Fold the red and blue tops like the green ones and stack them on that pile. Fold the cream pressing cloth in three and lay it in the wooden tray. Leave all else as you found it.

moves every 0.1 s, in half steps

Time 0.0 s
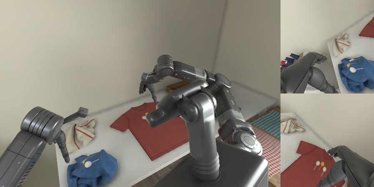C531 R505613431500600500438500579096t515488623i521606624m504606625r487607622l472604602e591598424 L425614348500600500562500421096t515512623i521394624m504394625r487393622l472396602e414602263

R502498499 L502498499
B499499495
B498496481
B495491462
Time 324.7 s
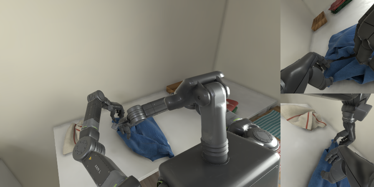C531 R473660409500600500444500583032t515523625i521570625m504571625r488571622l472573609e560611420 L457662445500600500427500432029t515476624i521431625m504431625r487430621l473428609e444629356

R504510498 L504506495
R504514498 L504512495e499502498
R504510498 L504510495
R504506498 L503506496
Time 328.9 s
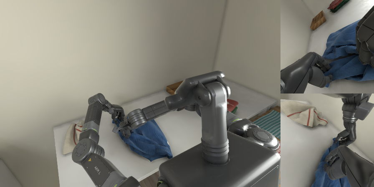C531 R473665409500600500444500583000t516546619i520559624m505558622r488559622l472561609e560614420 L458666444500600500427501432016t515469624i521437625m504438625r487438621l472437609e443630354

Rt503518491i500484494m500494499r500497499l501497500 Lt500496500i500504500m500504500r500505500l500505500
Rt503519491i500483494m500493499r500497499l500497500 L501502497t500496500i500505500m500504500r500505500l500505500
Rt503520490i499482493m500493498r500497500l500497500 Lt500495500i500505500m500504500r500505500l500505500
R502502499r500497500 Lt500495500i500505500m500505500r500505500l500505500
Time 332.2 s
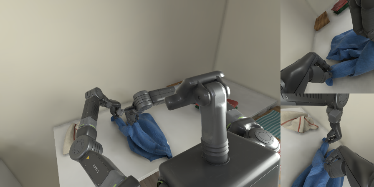C531 R483643412501600500446501584000t517548620i517559626m504553624r488550622l473551609e569602422 L455656444500600500430500429000t516461626i522447626m504447626r488453622l473451609e442625354

R554466521500504500500 L496490497
R546474518 L496492497500496500500
R529484512 L498496496
hold
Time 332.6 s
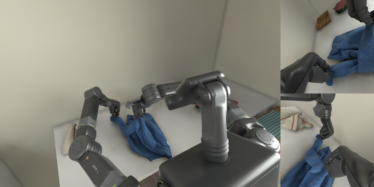C531 R491637415500600500448500585000t517548620i517559626m504553624r488550622l473551609e577600424 L455655444500600499432500427000t516461626i522447626m504447626r488453622l473451609e442625354

R504498498
L501498497
hold
hold
R518488508500502500500 L496488493501496502500
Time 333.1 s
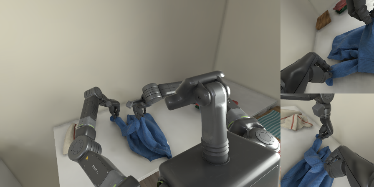C531 R492637415501600500448501585000t517548620i517559626m504553624r488550622l473551609e577600424 L454655443500600499432500427000t516461626i522447626m504447626r488453622l473451609e442625354

R536478517500504500500 L491478487501490502500
R549470523501506502500e547486506 L488470482501488502500
R552468524 L488470477500486500500
R552470524500506500500 L484470475500486500500
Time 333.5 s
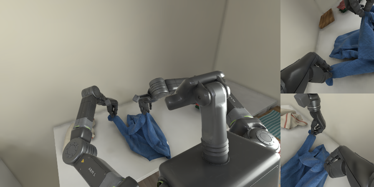C531 R500632420500600500450500587000t517548620i517559626m504553624r488550622l473551609e585598426 L452650440500600500439500421000t516461626i522447626m504447626r488453622l473451609e438624350

R553472526500506500500 L483472473500486500500
R557474526500506500500 L481472469500484500500
R563478527500506500500 L479476466500482500500
R565484528500508500500 L476482461500480500500
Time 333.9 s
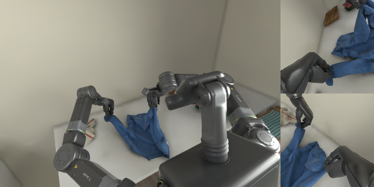C531 R510628425500600500454500589000t517548620i517559626m504553624r488550622l473551609e596598426 L448646435500600500447500415000t516461625i522447626m504447626r488453622l473451609e433624344

R565492528500508500500e565504499 L475488454500478500500e466502450
R570500528500508500500e569508497 L470494446500474500500e462504439
R572508527502508499500e572512495 L468496438500470500500
R575516525502508499500 L465498428500466500500
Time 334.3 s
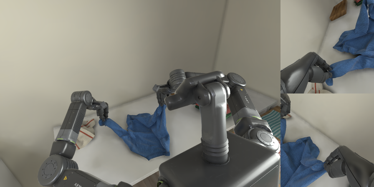C531 R525629431500600501459499591000t517548620i517559626m504553624r488550622l473551609e609599426 L441644423499600500465500407000t516461625i522447626m504447626r488453622l473451609e425625332

R575524525500508500500 L463498420500464500500
R574528523499510498500 L463498415500464500500
R572530524499510498500 L465498414499464498500
R571532523500510500500 L465498414500464500500
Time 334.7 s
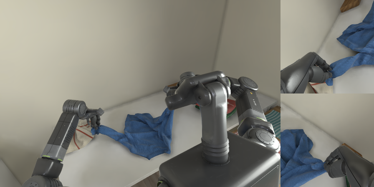C531 R539634436500600500465500594000t517548620i517559626m504553624r488550622l473551609e623604423 L434644407500600500489500401000t516461625i522447626m504447626r488453622l473451609e419626315

R568530520500508500500 L469500417500466500500
R561530517500506500500 L470502420498466501500
R557528517500506500500 L473504426497466499500
R553528514500506500500 L474508430499468498500
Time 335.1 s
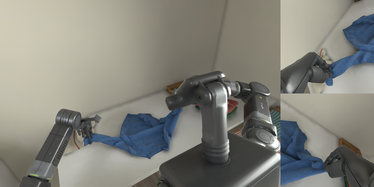C531 R551641440500600500469500595000t517548620i517559626m504553624r488550622l473551609e635609419 L428645392499600500512500401000t515461625i522447626m504447626r488453622l473451609e417625298

R549526514500506500500e547512474 L478514435500470500500
R545526512 L480516438500472500500
R541524512502504499500 L482518442498474501500
R536522508500504500500 L483516448500476500500
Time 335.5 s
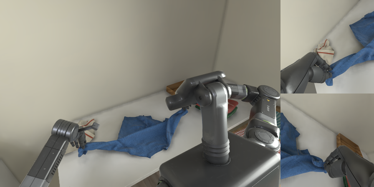C531 R559646442500600500472500596000t517548620i517559626m504553624r488550622l473551609e644612414 L424649381499600500530500405000t515461625i522447626m504447626r488453622l473451609e417624285

R532522508500506500500 L485518451500476500500
R529520507 L487516455500478500500
R526520506500504500500 L488518457498480501500
R526518506 L490516460498482501500
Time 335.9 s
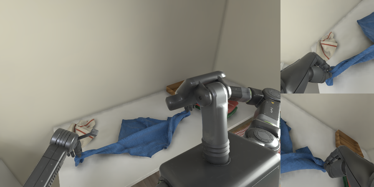C531 R565650444500600500475500597000t517548620i517559626m504553624r488550622l473551609e649614410 L422653372499600500544500410000t515461625i522447626m504447626r488453622l473451609e419621275

R522516504500502500500 L490514465500484500500
R515510503 L494508476500490500500
hold
hold
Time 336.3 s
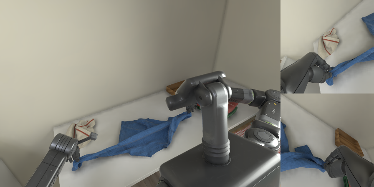C531 R567652444500600500475500597000t517548620i517559626m504552624r488550622l473551609e651615408 L421654368499600500549500413000t515461625i522447626m504447626r488453622l473451609e420620270

hold
hold
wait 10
R509498500505500502500 L505498502
R517498498511498503500 L509500504
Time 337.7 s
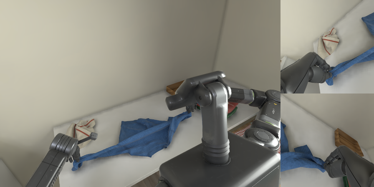C531 R567652445499600502475498597000t517548620i517559626m504552624r488550622l473551609e652615408 L421655369499600500549500413000t515461625i522447626m504447626r488453622l473451609e420620270

R523500497516496505500 L514502508500500500500
R523504497519496506500 L516504509
R521508497523496505500 L519508510
R519512497525494505500 L522512511499500498500
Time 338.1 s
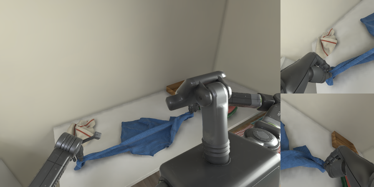C531 R571654445496599515473484595000t518548620i517559626m504552624r488550622l473551609e658616402 L424656371500600500549500413000t515461625i522447626m504447626r488453622l473451609e419621272

R513518495526494506500 L523518513
R510524493525494509500 L523520513
R504528491523496508500 L523522513
R501530490522496506500 L519524510
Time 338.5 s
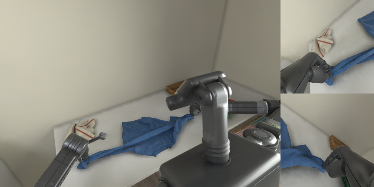C531 R572659444490595531471468590000t518548620i517559626m504552624r488550622l473551609e663618395 L429660373500600500549500413000t515461625i522447626m504447626r488453622l473451609e419624276

R499532494519496506500 L515524508
R499528494515496506500 L515520506
R498516496509498504500
L504502500
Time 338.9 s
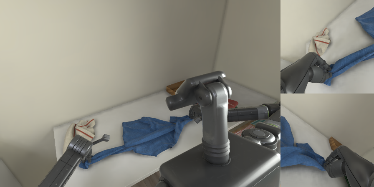C531 R572663444487591539470459586000t518548620i517559626m504552624r488550622l473551609e664619394 L431664374500600500549499413000t515461625i522447626m504447626r488453622l473451609e418625278

hold
R502498499
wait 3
L499500498
L497500499
hold
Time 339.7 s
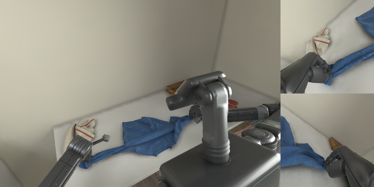C531 R572663444487591539470459586000t518548620i517559626m504552624r488550622l473551609e664619394 L431664374500600500549499413000t515461625i522447626m504447626r488453622l473451609e418625278

hold
L502498499
hold
Rt501519490i503478491m500495497r499502500l499502500 L502498499501500502500t504465482i497520491m501509494r499498500l499498500
Rt499502498i503491496m500505500r499508500l499507501 Lt502485493i498505497m500498498r499489501l498492501
Rt497481503i503507499m500514501r499520501l499517501 Lt500510499i499487500m500490498r499479501l498480501
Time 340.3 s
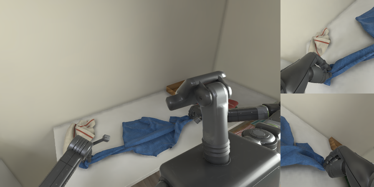C531 R572663444487591539470459586000t519547620i520560626m504553623r487554622l472556610e664619394 L431664374500600500549500413000t515460624i521445626m504444626r487447622l471446610e418626278

Rt496474504i501512499m500520502r500516500l500516500 Lt500520500i499483500m499484500r499475501l500478500
Rt496472504i501515500m500516502r501509499l500512500 Lt500522500i500482499m500484500r501485499l501485499
Rt498478502i501509500r501507499l501508499 Lt500514500i500489499r501493499l501492499
Rt498486500i500502500l501506499 Lt500504500i500496499m500496500r501499499l501496500
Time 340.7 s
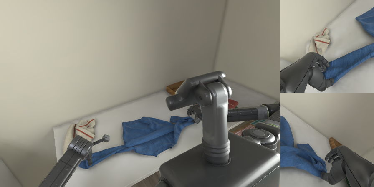C531 R572663444487591539470459586040t515518624i521573625m504572625r488570621l472572610e664619394 L431664374500600500549500413037t515480624i521427625m504427625r488427622l472427609e418626278

Lt500499500
Rl500502500 Li500501500
Rt500497500
Rt500499501
Rt500500501
Rt500501501
Rt500502501
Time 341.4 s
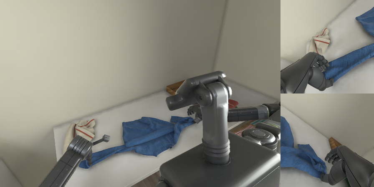C531 R572663444487591539470459586041t515517625i521572625m504572626r488573621l472575609e664619394 L431664374500600500549500413036t515479624i521428625m504427625r488427622l472425610e418626278

Rt500502500
Rt500502500
Rt500502500
hold
Rt500501500
Rt500501500
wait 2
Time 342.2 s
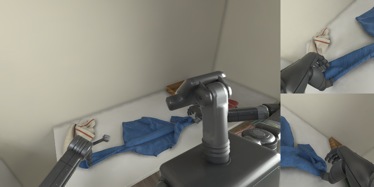C531 R572663444487591539470459586036t515521625i521572625m504572626r488573621l472575609e664619394 L431664374500600500549500413036t515479624i521428625m504427625r488427622l472425610e418626278

R499484498497498499500 L501484497
R499464498492498498500 L501462497e497486504
R497446499488498495500 L501442497
R497438499485496494500 L501434497
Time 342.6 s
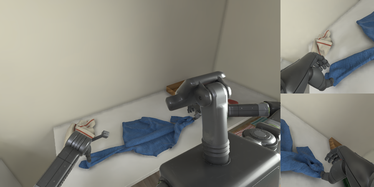C531 R572657444489594533468465588036t515521625i521572625m504572626r488573621l472575609e664618394 L431657374500600500549500413036t515479624i521428625m504427625r488427622l472425610e418624278

R494436501485494494500 L502434499502502499500
R489438501485490494500 L503438501502504499500
R478440498488488495500 L506440503503506501500
R466440496488486495500e474480537 L509438509503508501500
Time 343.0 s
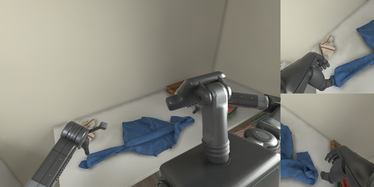C531 R569645443490597524461474589036t515521625i521572625m504572626r488573621l472575609e662616397 L431645375500600501547501412036t515479624i521428625m504427625r488427622l472425610e417622281

R451440494491484496500 L514438517504508503500
R436440496491482496500 L519440526504510503500
R421444493491482496500 L523446533504510503500
R408448491491484496500 L526450540505510502500
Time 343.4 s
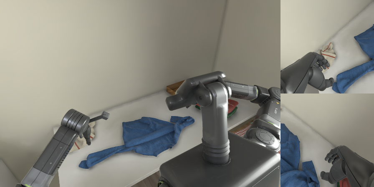C531 R555634442491598516450482585036t515521625i521572625m504572626r488573621l472575609e651611408 L435634381498600504541504409036t515479624i521428625m504427625r488427622l472425610e416621289

R401458490493484495500 L530456543505508502500
R399466489493486495500 L531466545504508503500
R400474488494486497500e401470549 L530474543503508501500
R406480490494488497500 L529482541503506501500
